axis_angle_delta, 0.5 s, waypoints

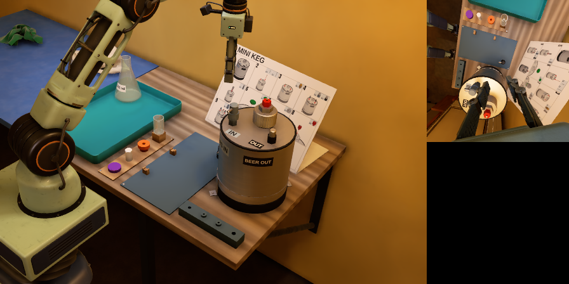R 618 -68 1135, 0 0 -100, 87 50 0, 46. Base. Camera -428 -765 1813, 65 46 -60, 60 -79 5

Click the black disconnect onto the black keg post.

position: 1.5 1.4 -9.1; rotation: 0.00 -0.01 -1.00 49.6
base: 0.0 0.0 0.0
